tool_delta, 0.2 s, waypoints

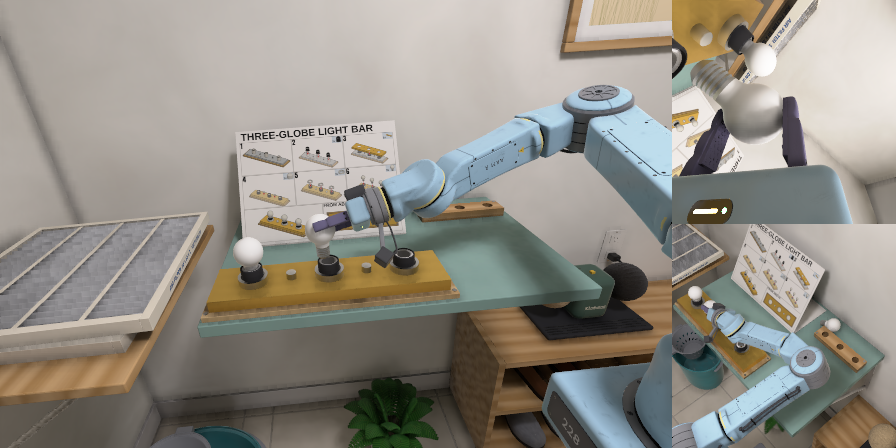R -43 269 553, -96 26 -12, -5 -56 -83, 53. Camera 432, -3 43 90, 100 6 0

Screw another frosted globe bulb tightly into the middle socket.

R507502507498498500490
